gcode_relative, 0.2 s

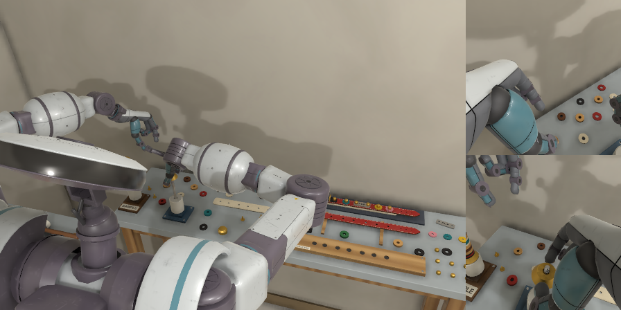R 745 207 1004, -2 39 -92, 100 1 -1, 23, tips 25 28 134, 25 87 135, 9 56 79. L 846 334 1082, -8 -27 -96, -97 24 1, 29, tips 21 -24 153, 22 -92 155, 9 -54 93. Camera -344 -437 1934, 78 28 -57, 29 -95 -7

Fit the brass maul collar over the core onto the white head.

T1 G91 G1 X-0.2 Y0.1 Z-13.1 A0.0 B0.0 C0.0 S8.1
T2 G91 G1 X0.0 Y0.1 Z0.0 A0.0 B0.0 C0.0 S28.5
